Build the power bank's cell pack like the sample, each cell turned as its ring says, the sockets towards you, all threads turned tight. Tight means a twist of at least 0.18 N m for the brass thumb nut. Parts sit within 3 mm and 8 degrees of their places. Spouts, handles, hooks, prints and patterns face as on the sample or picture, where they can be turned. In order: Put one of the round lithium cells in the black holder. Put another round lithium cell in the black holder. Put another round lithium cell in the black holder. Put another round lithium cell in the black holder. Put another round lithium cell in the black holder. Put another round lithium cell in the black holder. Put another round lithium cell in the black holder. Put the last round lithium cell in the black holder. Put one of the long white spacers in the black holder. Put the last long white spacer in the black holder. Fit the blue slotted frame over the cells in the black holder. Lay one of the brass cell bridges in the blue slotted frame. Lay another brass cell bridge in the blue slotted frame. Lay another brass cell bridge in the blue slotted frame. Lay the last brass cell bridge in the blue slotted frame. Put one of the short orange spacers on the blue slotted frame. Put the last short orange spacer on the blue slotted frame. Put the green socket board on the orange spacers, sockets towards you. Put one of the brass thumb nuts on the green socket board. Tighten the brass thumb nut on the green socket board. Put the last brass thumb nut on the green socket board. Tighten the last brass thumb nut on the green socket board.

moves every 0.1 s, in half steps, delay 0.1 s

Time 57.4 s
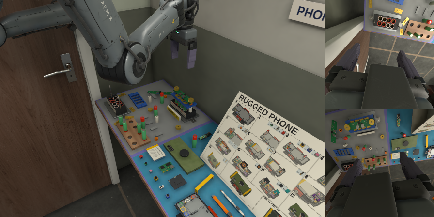C537 R518595446500600500552500414094e477557367 L428603483500600500552500414094e365554419

hold
R499502488
R498504472
R497510448
R497514423
R495518406
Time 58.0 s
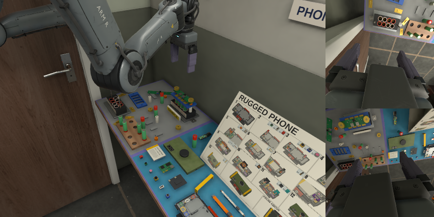C537 R518597437500600500552500414094e475559362 L428603484500600500552500414094e365554419

R494518399
R495518396
R495518396
R495518396
R496518397
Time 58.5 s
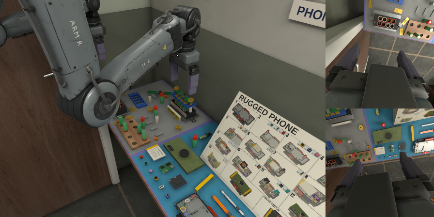C537 R516601409500600500552500414094e464564340 L428603483500600500552500414094e365554419

R496520397
R495520396
R495518396
R493518397
R493518397
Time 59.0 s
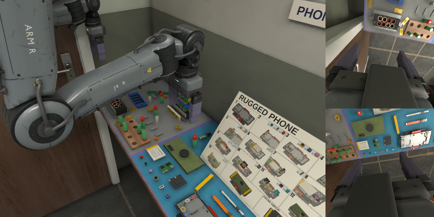C537 R515607380500600500552500414094e447561324 L428603483500600500552500414094e365554419

R496518397
R496518400
R495516406
R496514422
R499510447
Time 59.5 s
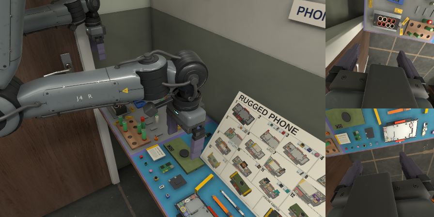C537 R513611352500600500552500414094e428556327 L428603483500600500552500414094e365554419

R499506471
R500502490
hold
hold
hold
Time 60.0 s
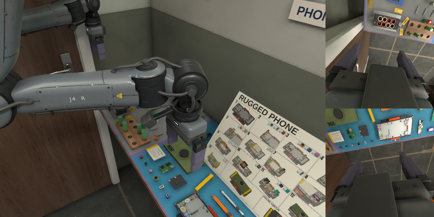C537 R513612346500600500552500414094e424555331 L428603483500600500552500414094e365554419

hold
hold
R500508500e500508500 L500508500e500508500
R500520500e500522500 L500522500e500522500
R500534500e500534500 L500534500e500534500
R500544500e501540502 L500542500e502540499
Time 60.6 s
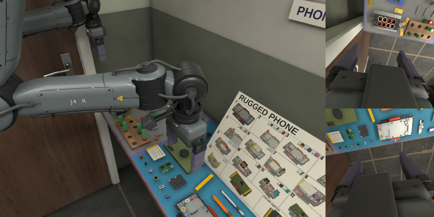C537 R513615346500600500552500414094e424558330 L428605484500600500552500414094e365556419

R500552500e500542503 L500552500e502540496
R500548500e501540502 L500548500e502540499
R500540500e500540500 L500540500e500540500
R500538500e500540500 L500538500e500540500
R500538500e500540500 L500538500e500540500
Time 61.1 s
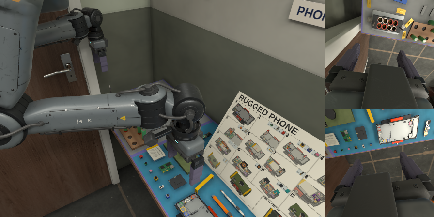C537 R513628346500600500552500414094e424569331 L428618484500600500552500414094e365567419

R500538500e500540500 L500538500e498540501
R500540500e500540500 L500540500e500540500
R500540500e500540500 L500540500e500540500
R500538500e500540500 L500538500e500540500
R500538500e500540500 L500538500e500540500
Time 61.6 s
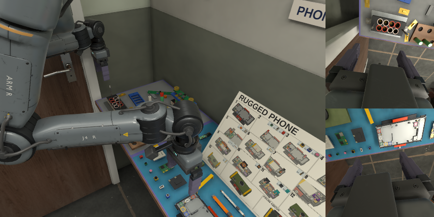C537 R513639346500600500552500414094e424580331 L428629483500600500552500414094e365579419

R500536500e500540497 L500536500e498540501
R500528500e500540497 L500528500e498540504
R500516500e499526498 L500516500e498526504
hold
hold
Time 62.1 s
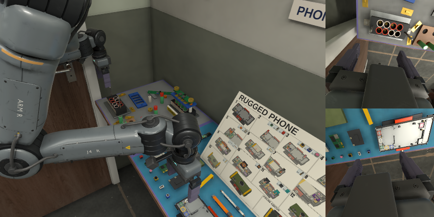C537 R513647346500600500552500414094e424590330 L428638483500600500552500414094e365589419

hold
hold
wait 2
L505500497500498500500
L513500494499494498500
L520500493499490498500
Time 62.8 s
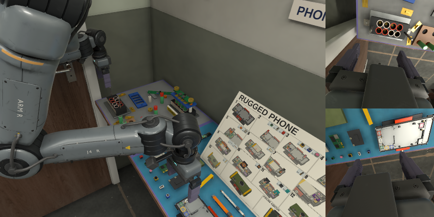C537 R513647346500600500552500414094e424590330 L428638483500600500552500415094e365589420

R500500500 L529500489498486497500
L536500485498482497500e512508506
L541498478496478498500
L549496475495474496500
L552496473495472496500e516508516
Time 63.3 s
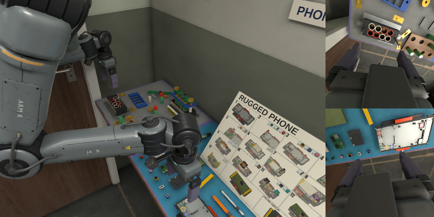C537 R513647346500600500552500414094e424590330 L437637479502600498565497424094e367591423

L556496468495470496500e518510514
L557494462493466497500e518510519
L556492461494464499500e519510521
L556492458494462499500e521510522
L554492455493462500500e522512524
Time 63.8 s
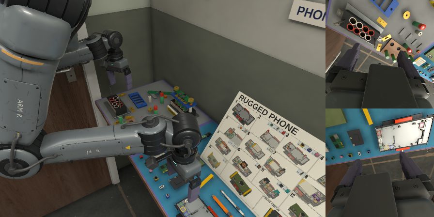C537 R513647346500600500552500414094e424590330 L452636470506600495585492447094e371593429

L551492454494460502500e523510523
L547492452497460502500e523508523
L541492451497460502500e522508524
L535492453496460505500e522506524
L531494454496460505500e522506524
